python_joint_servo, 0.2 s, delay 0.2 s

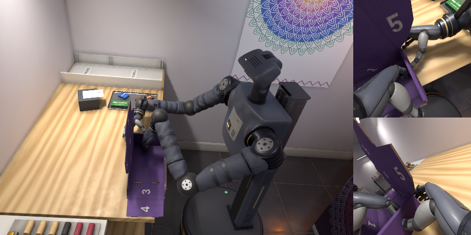R joints 28 30 -16 87 101 -66 12, 549 -120 905, -33 88 -34, 93 36 3, 64, tips 15 6 124, 21 85 125, 4 85 125, -13 86 122, -28 88 109. L joints 60 4 -57 95 55 -104 72, 450 -93 899, -50 -19 -84, -86 12 49, 96, tips 15 8 122, 23 -107 124, 4 -106 126, -13 -107 121, -28 -104 102. Torso joints 628. Base. Camera 587 858 1834, -18 -76 -62, -98 15 9
right.servo_j([0.483, 0.531, -0.277, 1.516, 1.763, -1.158, 0.203])
right.gripper.move(0.064)
right.move_thumb(0.015, 0.006, 0.124)
right.move_index(0.021, 0.085, 0.125)
right.move_middle(0.004, 0.085, 0.125)
right.move_ring(-0.013, 0.086, 0.122)
right.move_little(-0.028, 0.088, 0.109)
left.servo_j([1.044, 0.073, -0.995, 1.653, 0.965, -1.815, 1.263])
left.gripper.move(0.096)
left.move_thumb(0.015, 0.008, 0.122)
left.move_index(0.023, -0.107, 0.124)
left.move_middle(0.004, -0.106, 0.126)
left.move_ring(-0.013, -0.107, 0.121)
left.move_little(-0.028, -0.104, 0.102)
torso.move(0.628)
base.move(0.000, 0.000, 0.000)

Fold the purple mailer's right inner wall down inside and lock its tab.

right.servo_j([0.477, 0.526, -0.280, 1.527, 1.750, -1.136, 0.217])
right.gripper.move(0.048)
right.move_thumb(0.017, 0.028, 0.123)
right.move_index(0.020, 0.085, 0.125)
right.move_ring(-0.013, 0.087, 0.122)
right.move_little(-0.028, 0.087, 0.109)
left.servo_j([1.040, 0.068, -0.994, 1.650, 0.979, -1.803, 1.242])
left.gripper.move(0.084)
left.move_thumb(0.016, 0.008, 0.122)
left.move_index(0.028, -0.096, 0.127)
left.move_ring(-0.013, -0.107, 0.122)
